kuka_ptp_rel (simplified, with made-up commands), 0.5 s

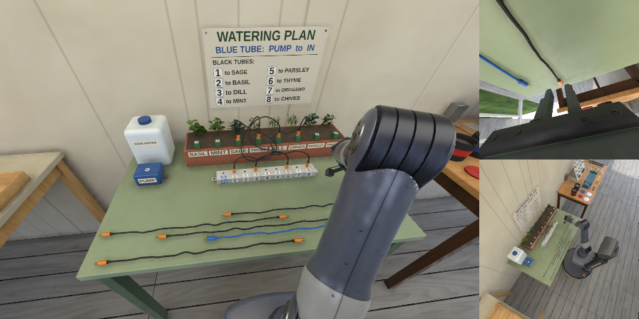R joints 30 34 88 -50 50 -84, 432 -368 72, -6 -64 -76, 100 -10 0, 25. Torso joints 375. Base. Head -6 41. Camera 25 144 609, 75 -7 -66, -10 -100 0

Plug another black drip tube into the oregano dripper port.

PTP_REL {A1 3.01, A2 1.30, A3 3.88, A4 -10.70, A5 -7.97, A6 4.14}
